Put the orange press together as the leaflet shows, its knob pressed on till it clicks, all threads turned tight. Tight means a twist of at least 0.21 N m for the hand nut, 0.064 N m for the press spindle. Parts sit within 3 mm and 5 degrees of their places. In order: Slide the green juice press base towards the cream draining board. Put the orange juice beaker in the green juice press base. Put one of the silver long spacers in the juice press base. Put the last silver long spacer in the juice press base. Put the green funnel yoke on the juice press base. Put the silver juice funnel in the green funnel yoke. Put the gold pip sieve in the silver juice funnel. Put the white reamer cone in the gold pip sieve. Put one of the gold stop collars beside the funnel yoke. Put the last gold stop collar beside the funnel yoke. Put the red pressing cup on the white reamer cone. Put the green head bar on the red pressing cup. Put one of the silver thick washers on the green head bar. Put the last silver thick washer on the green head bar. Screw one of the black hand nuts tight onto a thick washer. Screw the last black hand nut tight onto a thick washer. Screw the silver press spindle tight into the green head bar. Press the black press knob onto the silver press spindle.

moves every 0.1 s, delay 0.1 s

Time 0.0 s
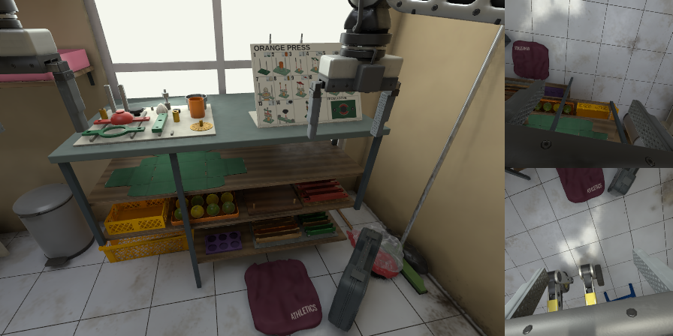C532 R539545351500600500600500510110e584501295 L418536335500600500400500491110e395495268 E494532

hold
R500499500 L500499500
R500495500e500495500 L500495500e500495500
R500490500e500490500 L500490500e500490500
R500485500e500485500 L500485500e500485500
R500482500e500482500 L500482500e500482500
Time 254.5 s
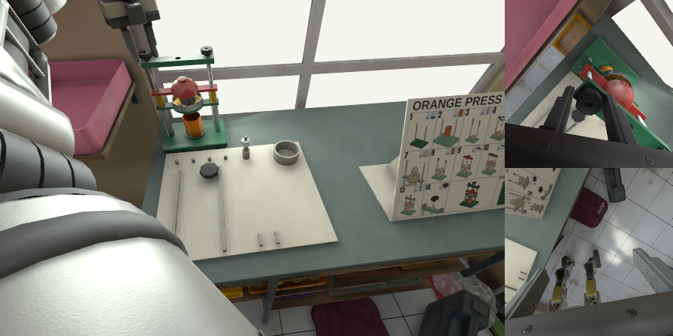C548 R614538284500600500575500434110e604496214 L429567407500600500578500562039e422521336 E541548

L512500485
L515499480
L518501478500499500500
L524507478500497500500
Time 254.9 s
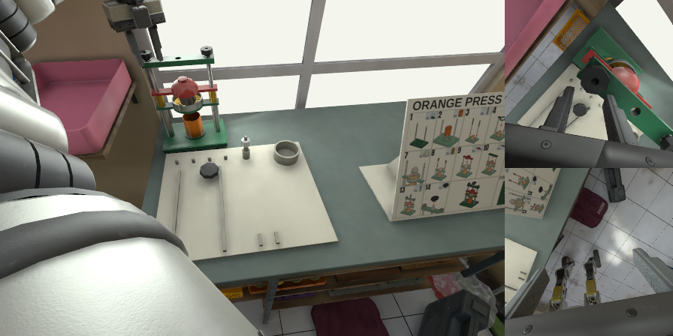C548 R614538284500600500575500434110e604496214 L435567400500600500578500562039e416523332 E541548

L530514478500494500500
L535522481500489500500
L539528484499486499503
L542530488499484499500
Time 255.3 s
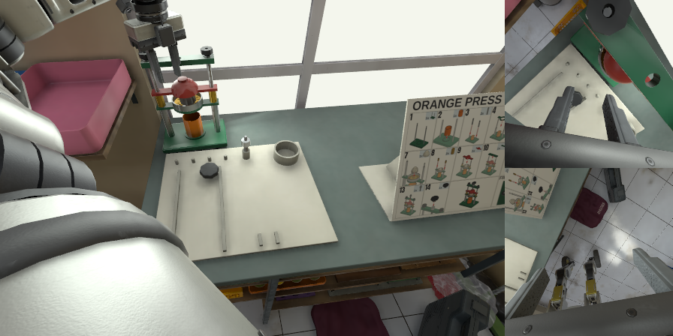C548 R614538284500600500575500434110e604496214 L450576391500600500568500573041e412527330 E541548

L543529491500483500500
L543528494500482500500e520495513
L543528495500482499500e524495515
L544528496500483499500e527497515
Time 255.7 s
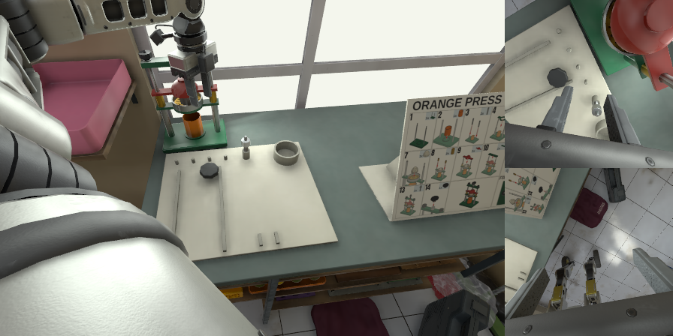C548 R614538284500600500575500434110e604496214 L467588388500600500549500587042e417526334 E541548

L543529494500484500500e530499515
L541529494500486500500
L538527494500488499500
L529521495500491499500
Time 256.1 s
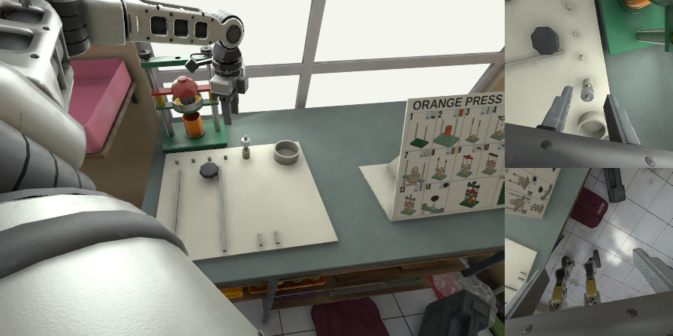C548 R614538284500600500575500434110e604496214 L485600385500600500528500596042e430525340 E541548

L520514496500494500500
L510507498
hold
L500500500
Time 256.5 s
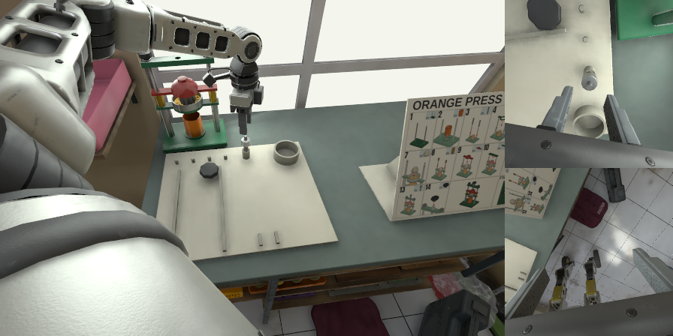C548 R614538284500600500575500434110e604496214 L493606384500600500521500598042e438527343 E541548

hold
L500502500500499500500
L499511500500497500500
L499521501500496500500
L499527501
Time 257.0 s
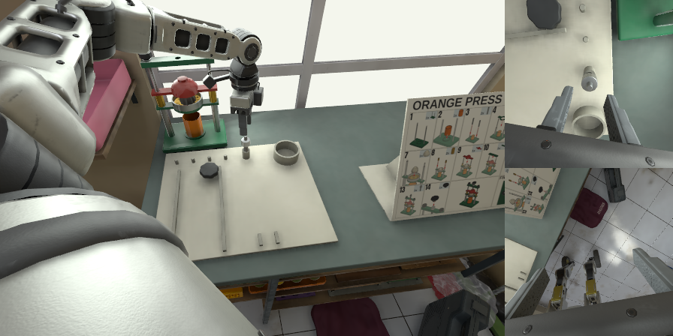C548 R614538284500600500575500434110e604496214 L493608384500600500519500598042e438528343 E541548

L500527500
L500522500
L500515500e505503501
L500508500
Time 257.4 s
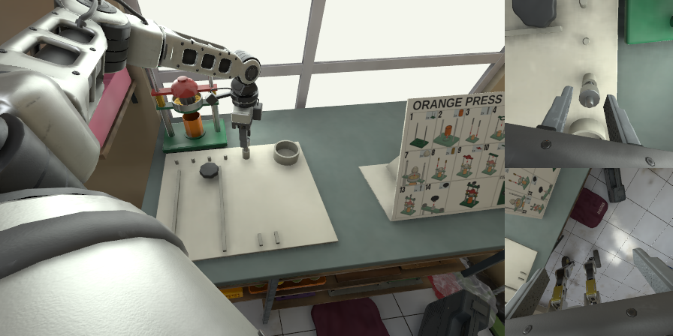C548 R614538284500600500575500434110e604496214 L493619384500600500517500599042e441533344 E541548

hold
hold
L500499500501500500460
L500500500500500500460
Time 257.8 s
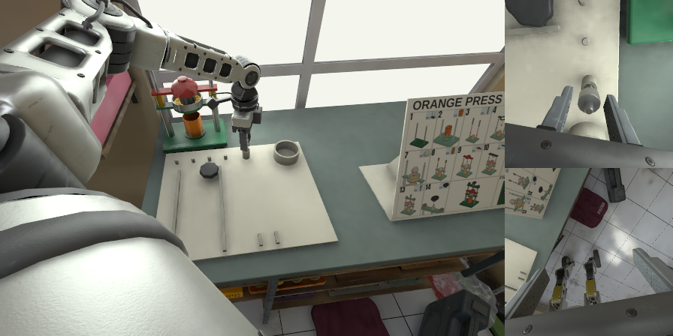C548 R614538284500600500575500434110e604496214 L493621384500600500517500599042e442533344 E541548

L500500500500500500467
hold
hold
hold
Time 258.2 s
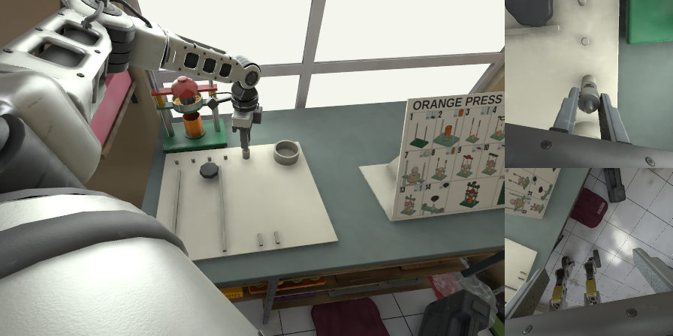C548 R614538284500600500575500434110e604496214 L493620384500600500517500599026e442533344 E541548

L500491500
L499481500
L499475501500499499500
L498474501500497500500
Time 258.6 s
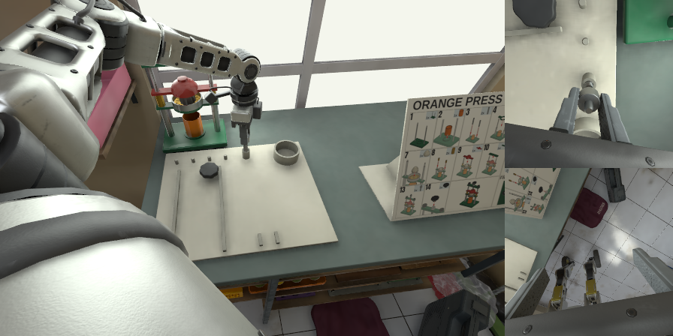C548 R614538284500600500575500434110e604496214 L492615384500600500517500599026e441531344 E541548

L494472503500493500500
L489470506500488500500
L486467507500485500500e488489496
L485464508500483500500e488487495
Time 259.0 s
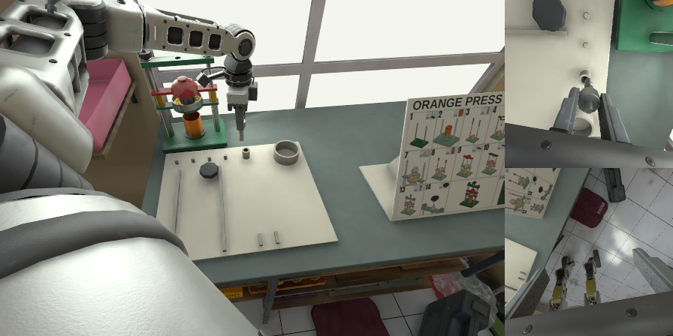C548 R614538284500600500575500434110e604496214 L489603386500600500503500600026e436527342 E541548

L483463508500482500500e488488495
L482463508499482500500
L481462509499482500500
L481460509500483500500
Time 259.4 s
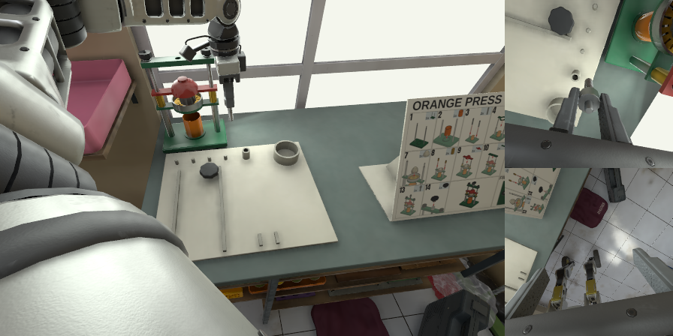C548 R614538284500600500575500434110e604496214 L482587389500600500477500597026e430523340 E541548

L480458509500483500500
L478458509500482501500
L477458510500482501500
L476459511500483500500e499487497
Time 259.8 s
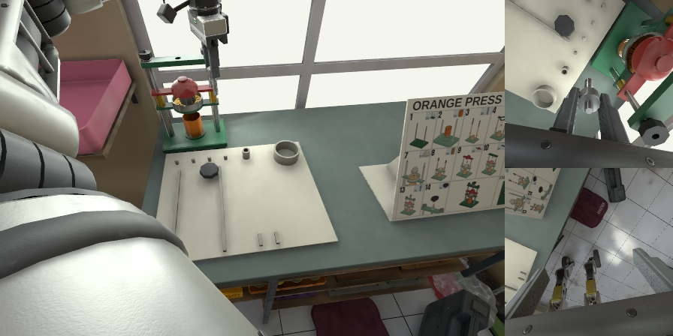C548 R614538284500600500575500434110e604496214 L471566394500600500449500586026e426518338 E541548

L475463514500483500500
L474468517500483500500
L475476520500483500500
L476483521501484501500
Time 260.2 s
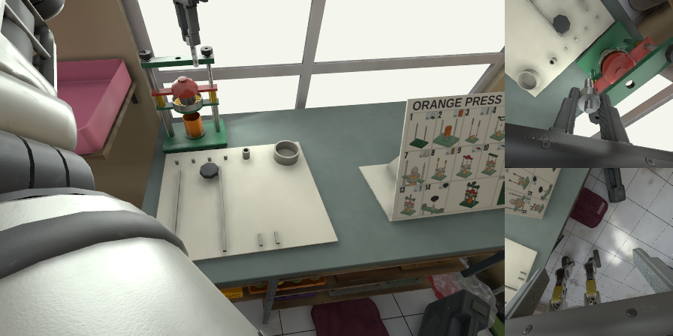C548 R614538284500600500575500434110e604496214 L461553400501600500430501572026e428514337 E541548

L480490518501488501500
L486495514500492500500
L493498508500495500500
hold
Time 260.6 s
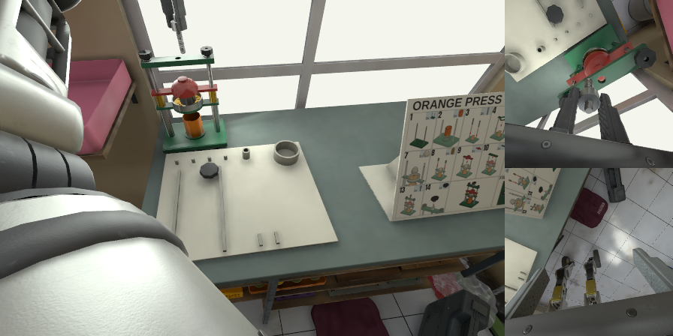C548 R614538284500600500575500434110e604496214 L453549407501600500419501559026e434512339 E541548

hold
hold
L495502503
L490504506
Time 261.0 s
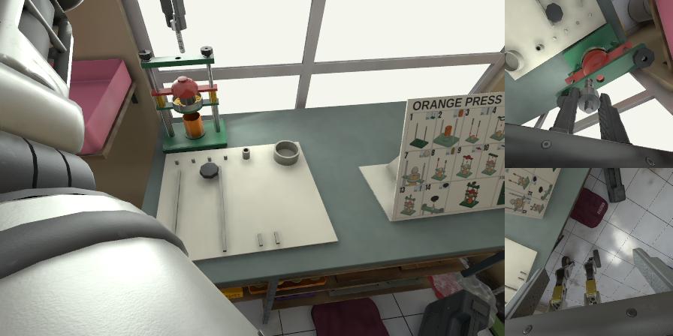C548 R614538284500600500575500434110e604496214 L453550407500600500419500558026e435512340 E541548

L489505506
L491504505
L495506503
L498508501
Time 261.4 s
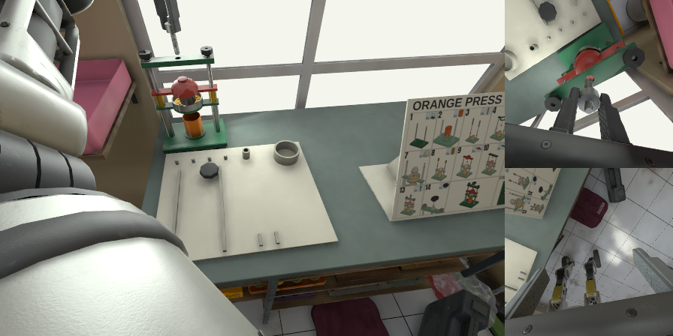C548 R614538284500600500575500434110e604496214 L449552410500600500419500558026e437513340 E541548

L499509500
L500509500
L501509500
L501509500
